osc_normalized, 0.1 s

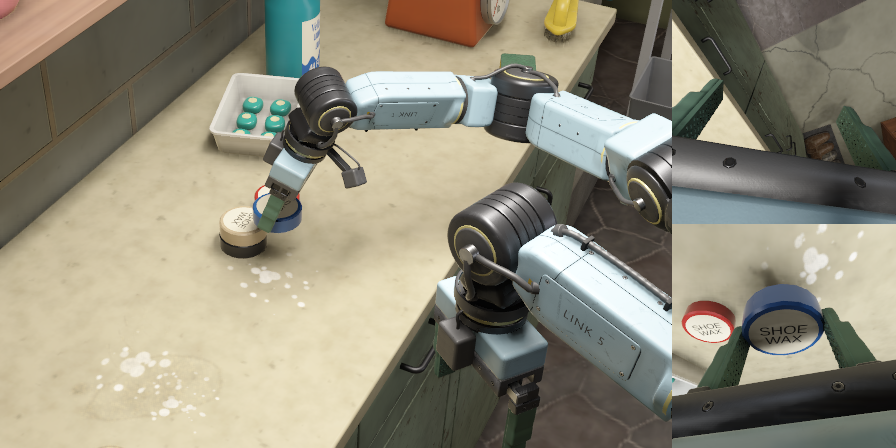R 365 -645 96, 24 -25 -94, 71 70 0, 70. L 419 -49 289, 0 0 -100, 0 100 0, 110. Camera 881 540 1078, -36 -70 -62, -90 44 2

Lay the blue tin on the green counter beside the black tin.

[-0.047, 0.064, -0.058, 0.000, 0.000, 0.000, -0.01, 0.000, 0.000, 0.000, 0.000, 0.000, 0.000, -1.00]
